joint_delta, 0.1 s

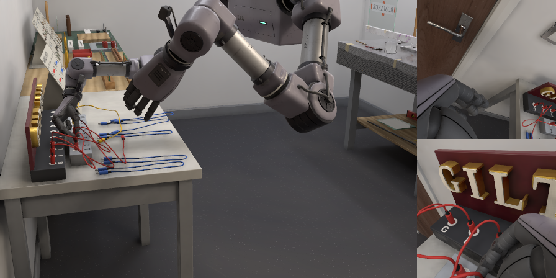R joints 24 26 69 65 -76 -1, 546 -340 76, -24 63 -73, 97 12 -22, 0, tips 14 40 123, 21 53 124, 5 44 67, -12 41 59, -27 38 54. L joints 29 38 112 84 -100 69, 499 249 369, -33 -83 -46, -84 3 55, 96, tips 15 12 123, 26 -105 124, 5 -106 125, -16 -106 122, -40 -102 103. Torso joints 586. Base. Camera 904 1316 648, -43 -84 -34, -89 46 0

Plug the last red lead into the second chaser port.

R490494490497510488500t503514495i499488495m500500497r500501498l500501498 L499503502503501502500m500500500 T499 B500500500
